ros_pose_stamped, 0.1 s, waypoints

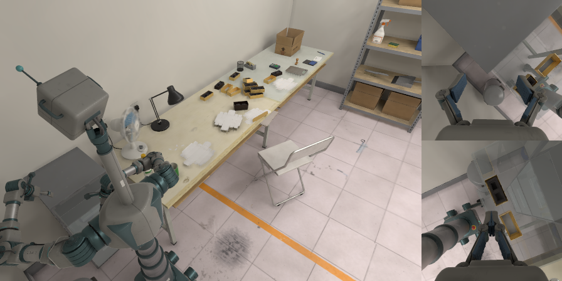R 342 33 920, 16 41 -90, 93 -37 0, 0. L 631 203 995, 29 -29 -91, -71 -70 0, 96. Base. Camera -677 241 2148, 49 -57 -66, -77 -63 -3
right_pose: {position: {x: 0.3417, y: 0.0330, z: 0.9205}, orientation: {x: -0.806, y: -0.548, z: -0.185, w: 0.128}}
right_gripper: {position: 0.0000}
left_pose: {position: {x: 0.6309, y: 0.2035, z: 0.9947}, orientation: {x: 0.901, y: -0.379, z: 0.194, w: 0.081}}
left_gripper: {position: 0.0957}
base: {forward: 0.0000, left: 0.0000, turn_left: 0.000}

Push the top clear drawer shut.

right_pose: {position: {x: 0.3052, y: 0.0220, z: 0.9040}, orientation: {x: -0.832, y: -0.505, z: -0.195, w: 0.120}}
left_pose: {position: {x: 0.6309, y: 0.2035, z: 0.9945}, orientation: {x: 0.901, y: -0.379, z: 0.194, w: 0.081}}
base: {forward: 0.0000, left: 0.0007, turn_left: 0.000}
